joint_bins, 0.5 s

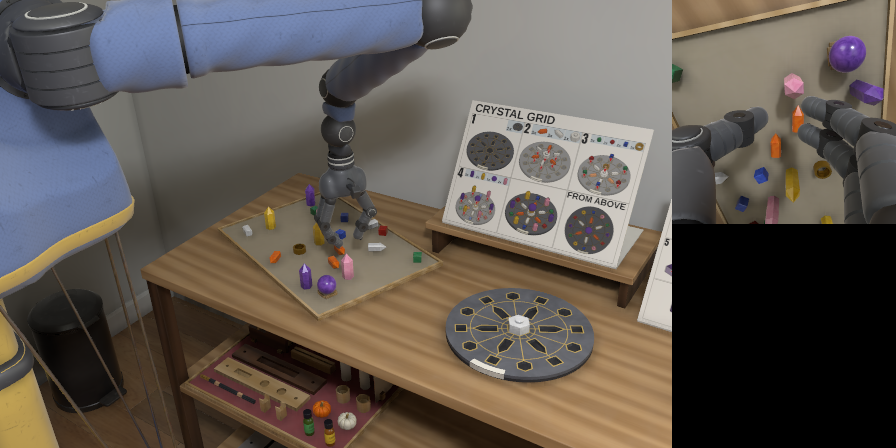R joints 92 34 -123 107 -59 -8 9, 673 -186 113, 0 -2 -100, -88 47 0, 31, tips 0 -28 176, 15 26 178, -15 26 178. Torso joints 901. Base. Camera -411 -1238 981, 62 62 -48, 68 -73 -7

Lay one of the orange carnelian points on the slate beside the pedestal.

113 109 127 113 137 121 121 52 128 128 128 128 128 128 128 128 128 130 128 128 128
